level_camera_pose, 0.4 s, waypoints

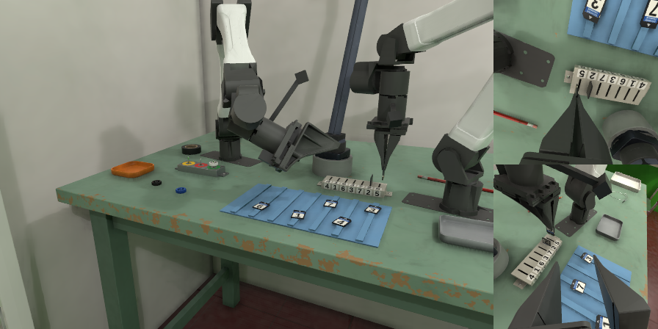R 162 174 672, 87 48 -12, 6 -34 -94, 50. L 293 232 718, 1 100 0, -89 1 46, 1. Camera 298, -1 30 95, 100 2 0
R541544418587548488506466406050 L573558430501600500411501546001

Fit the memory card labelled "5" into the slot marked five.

L573560429501600500411501546000
